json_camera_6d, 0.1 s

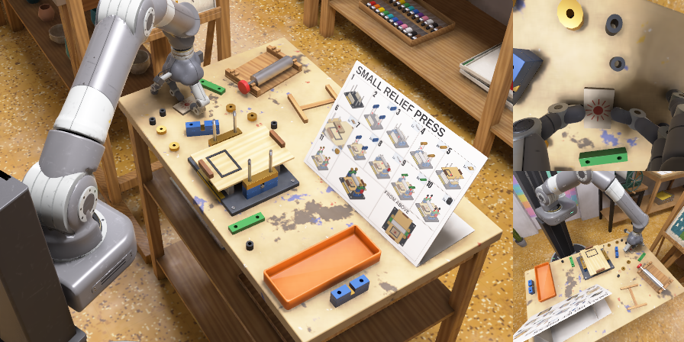R -197 -189 2019, 0 70 71, -70 -51 50, 37, tips 0 -32 158, 30 111 167, 0 28 160, -30 113 167. Base. Camera 1305, 0 -71 -71
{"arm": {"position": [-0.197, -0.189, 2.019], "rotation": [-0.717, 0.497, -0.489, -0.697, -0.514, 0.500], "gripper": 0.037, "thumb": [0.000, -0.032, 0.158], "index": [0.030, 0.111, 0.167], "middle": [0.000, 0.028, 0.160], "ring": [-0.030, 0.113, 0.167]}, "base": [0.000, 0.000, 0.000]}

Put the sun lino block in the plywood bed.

{"arm": {"position": [-0.196, -0.191, 2.016], "rotation": [-0.717, 0.496, -0.490, -0.697, -0.507, 0.507], "gripper": 0.022, "thumb": [0.000, -0.029, 0.157], "index": [0.030, 0.104, 0.172], "middle": [0.000, 0.023, 0.159], "ring": [-0.030, 0.111, 0.168]}, "base": [0.000, 0.000, 0.000]}
